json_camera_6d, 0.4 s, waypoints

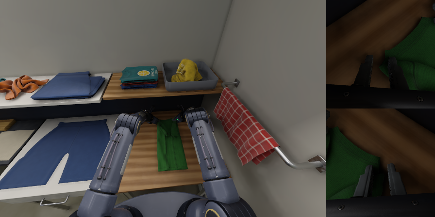R 98 90 1020, -49 27 83, 64 -53 55, 22. L -51 98 1013, 41 22 88, 76 45 -47, 24. Base. Head -5 43. Camera 1553, 0 -72 -69
{"right": {"position": [0.098, 0.090, 1.020], "rotation": [-0.588, -0.804, -0.087, 0.643, -0.531, 0.552], "gripper": 0.022}, "left": {"position": [-0.051, 0.098, 1.013], "rotation": [0.497, -0.867, -0.021, 0.762, 0.448, -0.467], "gripper": 0.024}, "base": [0.000, 0.000, 0.000], "head": [-0.082, 0.758]}

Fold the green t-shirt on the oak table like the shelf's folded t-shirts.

{"right": {"position": [0.123, 0.078, 0.987], "rotation": [-0.564, -0.824, -0.049, 0.686, -0.501, 0.528], "gripper": 0.031}, "left": {"position": [-0.075, 0.088, 0.976], "rotation": [0.498, -0.867, -0.009, 0.762, 0.443, -0.472], "gripper": 0.031}, "base": [0.000, 0.000, 0.000], "head": [-0.080, 0.759]}
